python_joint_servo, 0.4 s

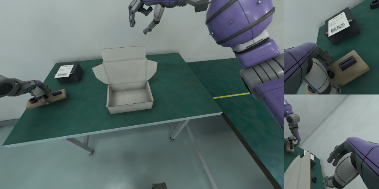R joints 100 38 -39 90 97 -65 -33, 597 -70 331, 31 41 -86, 24 84 49, 35, tips 15 22 124, 24 72 125, 6 72 125, -10 41 66. L joints 73 68 -48 96 48 -61 46, 564 409 52, 0 0 -100, -96 -29 0, 51, tips 15 -13 124, 24 -79 126, 6 -79 125, -10 -42 57. Torso joints 384. Base. Camera 177 -12 458, 63 -10 -77, -16 -99 0
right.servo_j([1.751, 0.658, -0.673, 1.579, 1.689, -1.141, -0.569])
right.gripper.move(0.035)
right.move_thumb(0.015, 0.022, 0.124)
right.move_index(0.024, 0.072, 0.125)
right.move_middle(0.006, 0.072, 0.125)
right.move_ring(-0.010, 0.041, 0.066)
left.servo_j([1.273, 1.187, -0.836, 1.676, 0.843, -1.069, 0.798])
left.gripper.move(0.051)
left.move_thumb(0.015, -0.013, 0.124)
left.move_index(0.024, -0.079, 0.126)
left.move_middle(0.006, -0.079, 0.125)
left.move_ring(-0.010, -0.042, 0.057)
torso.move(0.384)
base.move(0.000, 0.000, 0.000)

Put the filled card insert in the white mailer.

right.gripper.move(0.036)
right.move_middle(0.006, 0.073, 0.125)
right.move_ring(-0.010, 0.041, 0.065)
left.servo_j([1.312, 1.262, -0.831, 1.963, 0.895, -1.183, 0.858])
left.gripper.move(0.036)
left.move_thumb(0.016, -0.032, 0.122)
left.move_index(0.023, -0.069, 0.125)
left.move_middle(0.006, -0.071, 0.123)
left.move_ring(-0.010, -0.043, 0.056)
